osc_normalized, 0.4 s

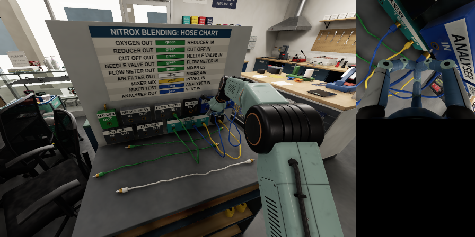R 666 -216 173, 51 -6 -86, 33 -91 26, 1, tips 0 -7 134, 5 5 128, -8 9 134. Base. Head -17 32. Camera 69 183 562, 81 -25 -53, -30 -95 0

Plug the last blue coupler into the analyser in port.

[0.066, 0.003, 0.005, -0.006, -0.023, 0.026, 1.00, 0.000, 0.000, 0.000, 0.000, 0.000, 0.000, 0.000, 0.000, 0.000, 0.000, 0.000, 0.000, 0.000, 0.000]
